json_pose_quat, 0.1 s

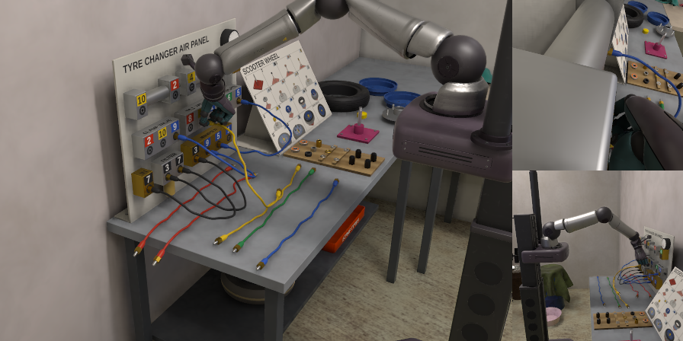R 711 43 992, 41 10 -91, -15 -97 -18, 0, tips 9 36 105, 19 57 109, 6 45 62, -10 43 56, -22 42 50. Base. Camera -172 1310 1616, 44 -78 -45, -87 -50 1
{"arm": {"position": [0.711, 0.043, 0.992], "rotation": [0.072, -0.972, 0.090, -0.204], "gripper": 0.000, "thumb": [0.009, 0.036, 0.105], "index": [0.019, 0.057, 0.109], "middle": [0.006, 0.045, 0.062], "ring": [-0.010, 0.043, 0.056], "little": [-0.022, 0.042, 0.050]}, "base": [0.000, 0.000, 0.000]}

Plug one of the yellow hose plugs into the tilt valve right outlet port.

{"arm": {"position": [0.715, 0.044, 0.993], "rotation": [0.073, -0.972, 0.086, -0.208], "thumb": [0.020, 0.056, 0.094], "index": [0.023, 0.035, 0.094]}}
